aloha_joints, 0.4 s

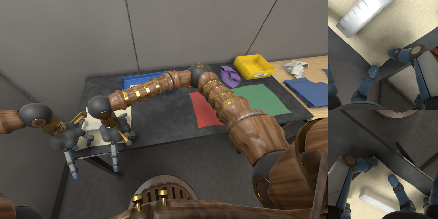R joints 5 76 -93 117 76 -93 29, 403 161 18, 0 0 -100, 13 99 0, 39, tips 0 -29 178, 146 0 158, 0 29 179, -146 0 158. L joints 82 100 -112 142 -101 69 -24, 405 366 18, 0 0 -100, 10 -100 0, 38, tips 0 29 179, 146 0 157, 0 -29 179, -146 0 157. Torso joints 268. Base. Head -10 54. Camera 107 -9 653, 58 -10 -81, -17 -99 0
[1.437, 1.745, -1.946, 2.484, -1.765, 1.207, -0.423, 0.20, 0.000, 0.029, 0.179, 0.146, 0.000, 0.157, 0.000, -0.029, 0.179, -0.146, 0.000, 0.157, 0.093, 1.334, -1.629, 2.047, 1.329, -1.624, 0.514, 0.20, 0.000, -0.029, 0.178, 0.146, 0.000, 0.158, 0.000, 0.029, 0.179, -0.146, 0.000, 0.158, 0.268, 0.000, 0.000, 0.000, -0.172, 0.942]

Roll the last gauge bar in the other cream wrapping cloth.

[1.429, 1.741, -1.949, 2.485, -1.770, 1.208, -0.413, 0.12, 0.000, 0.021, 0.179, 0.146, 0.000, 0.158, 0.000, -0.022, 0.179, -0.146, 0.000, 0.157, 0.085, 1.331, -1.630, 2.037, 1.327, -1.622, 0.512, 0.13, 0.000, -0.022, 0.179, 0.146, 0.000, 0.158, 0.000, 0.022, 0.179, -0.146, 0.000, 0.158, 0.268, 0.000, 0.000, 0.000, -0.172, 0.942]
